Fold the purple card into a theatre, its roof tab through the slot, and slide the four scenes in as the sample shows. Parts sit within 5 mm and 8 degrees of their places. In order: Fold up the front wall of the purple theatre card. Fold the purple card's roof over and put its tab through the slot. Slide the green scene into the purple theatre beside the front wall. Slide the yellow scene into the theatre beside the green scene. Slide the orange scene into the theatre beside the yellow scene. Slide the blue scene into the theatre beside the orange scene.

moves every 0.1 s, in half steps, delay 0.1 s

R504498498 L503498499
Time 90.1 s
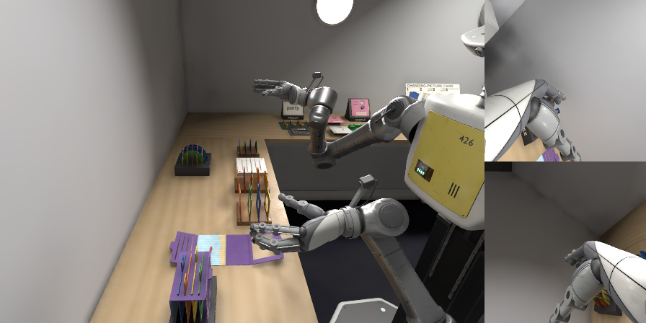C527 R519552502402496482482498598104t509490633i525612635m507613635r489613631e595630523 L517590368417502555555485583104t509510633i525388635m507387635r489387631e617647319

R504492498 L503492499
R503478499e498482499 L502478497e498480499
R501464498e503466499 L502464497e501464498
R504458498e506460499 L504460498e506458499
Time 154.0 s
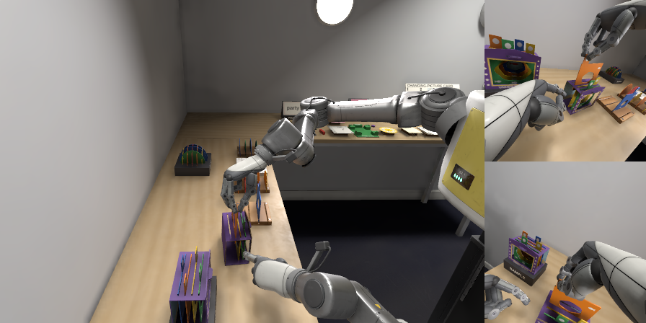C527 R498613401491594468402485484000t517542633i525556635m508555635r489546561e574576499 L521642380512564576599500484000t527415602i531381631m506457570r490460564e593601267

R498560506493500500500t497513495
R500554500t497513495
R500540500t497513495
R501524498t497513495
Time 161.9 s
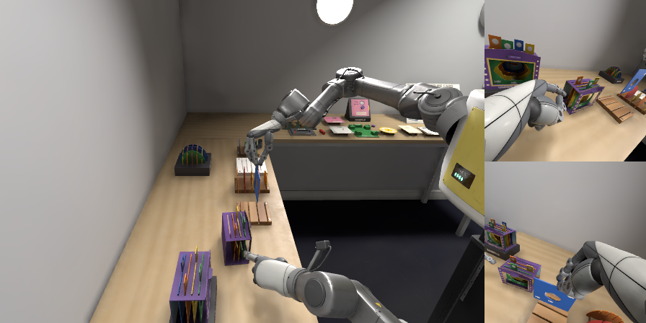C527 R512600451493594466401490494000t517541634i526555636m506555635r489545560e605552529 L522642380512564576599500484000t527415602i531381631m506457570r490460564e593601267

R441456422504492505500t500515495m500495498e413506450
R443460424504492505500t500515495
R450474431t500515494
R458492441501498503500t500515494m499494497
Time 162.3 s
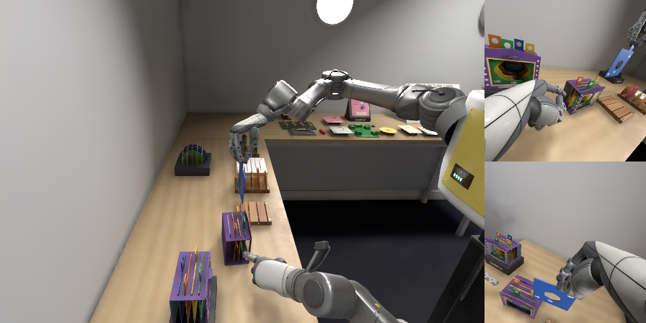C527 R501593437493595468401488488000t517542634i526555636m507555635r489547560e592552521 L521642380512564576599500484000t527415602i531381631m506457570r490460564e593601267

R470502458t500515495
R481502475t500515495
R493500488t500515495
Rt500515494
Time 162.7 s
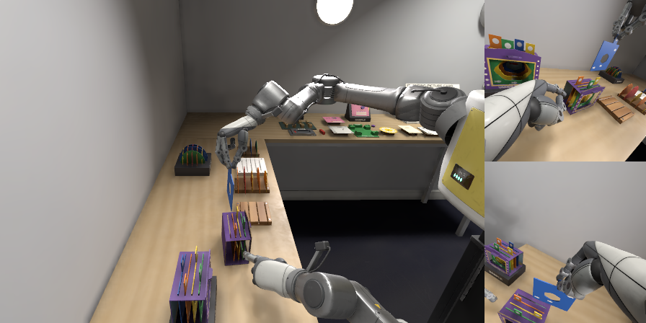C527 R493592427492595469402488487000t517542634i526555636m507555635r489547560e582555513 L521642380512564576599500484000t527415602i531381631m506457570r490460564e593601267

Rt500515494
Rt500515494
Rt500515495
Rt500515495
R502500501t500515495
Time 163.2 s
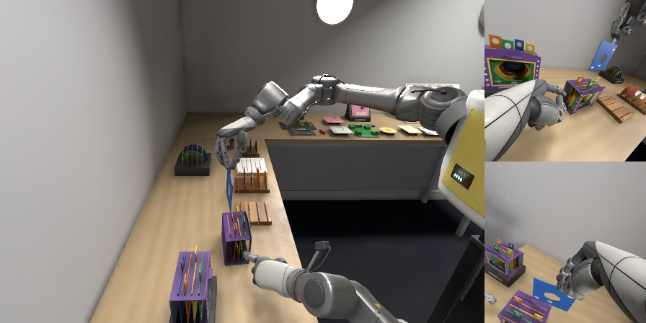C527 R493592427492595469402487487000t517542634i526555636m507555635r489547560e582555513 L521642380512564576599500484000t527415602i531381631m506457570r490460564e593601267

Rt500515494
R503498502t500515494
Rt500515494
Rt499515495
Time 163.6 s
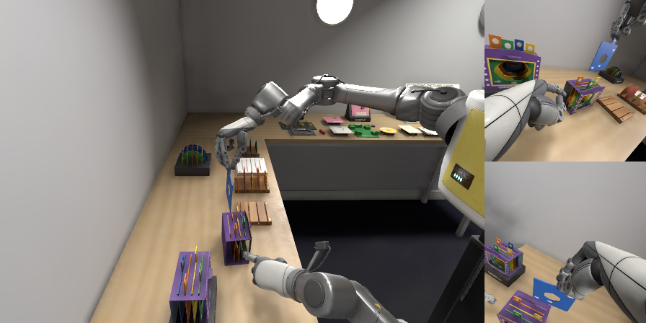C527 R493593427492595469402487487000t517542634i526555636m507555635r489547560e582556513 L521642380512564576599500484000t527415602i531381631m506457570r490460564e593601267

Rt499515495
R503498492502500501500t499515495
R503498481504502501500t499515494m500495497
R506500466509506501500t499515494
R508504448513508502500t499515495
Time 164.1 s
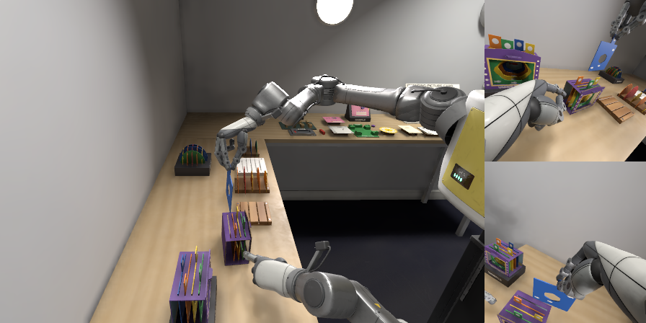C527 R493593425491595471402487488000t517542634i526555636m507555635r489547560e579556510 L521642380512564576599500484000t527415602i531381631m506457570r490460564e593601267

R507514442512506501500t499515495
R505530448t499515495e469516463
R505534463t499515495e482520476
R504524479t499515495
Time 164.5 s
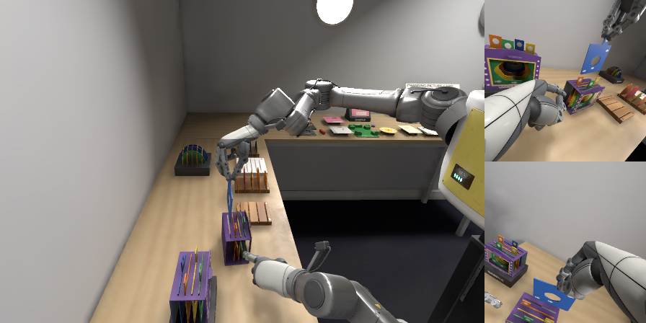C527 R494598414490597477401488490000t517542634i526555636m507555635r489547560e573559503 L521642380512564576599500484000t527415602i531381631m506457570r490460564e593601267

R505516489t499515495
R506514492t499515495
R503508495t499515495
R501502498t499515494
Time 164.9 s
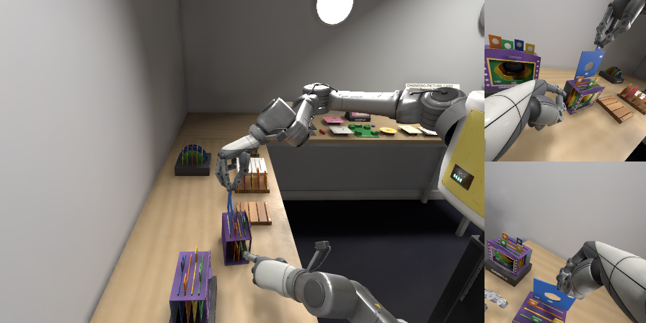C527 R494602411490597477401488490000t517542634i526555636m507555635r489547560e572562501 L522642380512564576599500484000t527415602i531381631m506457570r490460564e593601267

Rt499515494
R503498499t499515494
R503498499t499515495
Rt499515495
R504500498t499515495
R504504498t499515495i498493497
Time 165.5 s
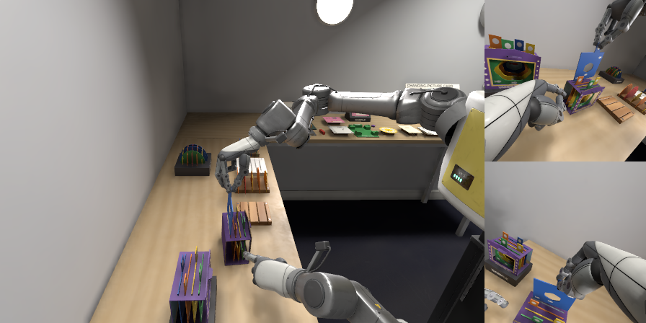C527 R494602411490597477401488490000t517542634i526555636m507556635r489547560e572562501 L521642380512564576599500484000t527415602i531381631m506457570r490460564e593601267

R503508499t499515494m499495498
R503508499t499515494
Rt499515495i498492497
Rt499514495m499494497
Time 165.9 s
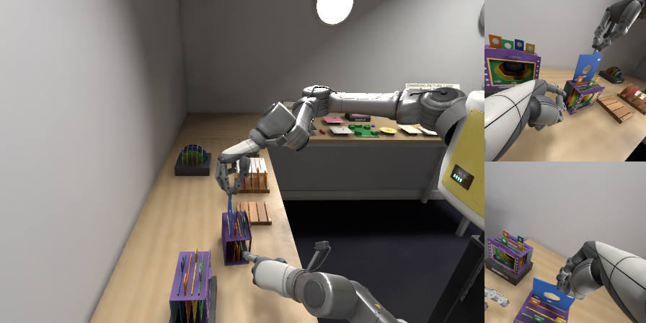C527 R494604411490597477401488490000t517542634i526555636m507556635r489547560e572563501 L521642380512564576599500484000t527415602i531381631m506457570r490460564e593601267

Rt499514495
Rt499515494
R502500501t499515494
R500508500t498515494
R499518504497502501500t498515495
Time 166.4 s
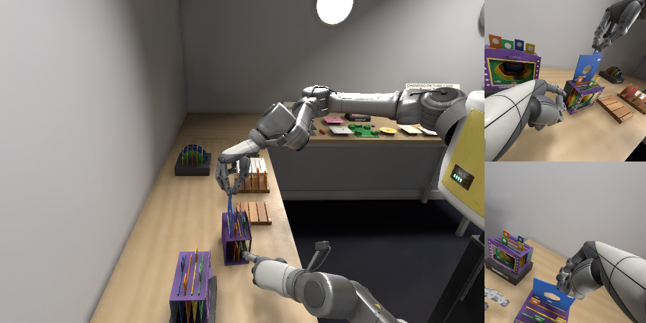C527 R494604411490597477401488490000t517542634i526555636m506556635r489547560e572564501 L521642380512564576599500484000t527415602i531381631m506457570r490460564e593601267

R501526510493500500500t498515495
R501536517488500499500t498515495
R498546521484500499500t498515494
R498556518484500499500t498515494
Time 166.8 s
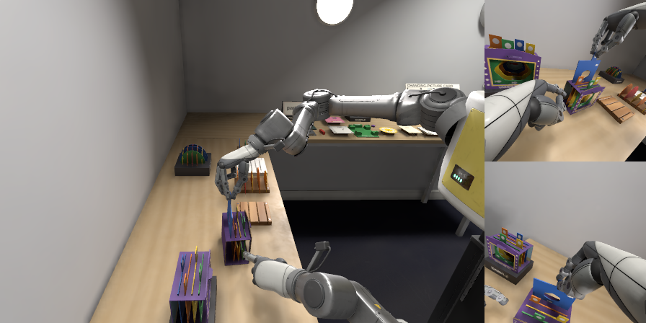C527 R494610412491596472401488491000t517542634i526555636m506556635r489547560e575568503 L521642380512564576599500484000t527415602i531381631m506457570r490460564e593601267

R498564511t498515494
R499560502496500499500t498515495e506536494
R501548498t498515495
R501532498t498515495
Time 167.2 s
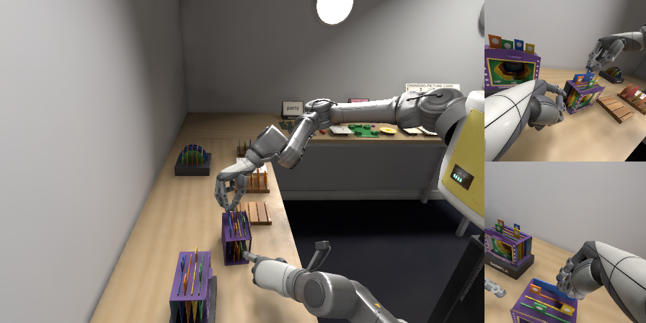C527 R493624415492593465401488492000t517542634i526555636m506556635r489547560e578578504 L521642380512564576599500484000t527415602i531381631m506457570r490460564e593601267

R500520500t498515495
R502512501t498515495
Rt498515494
Rt499508498i499496499m500497499
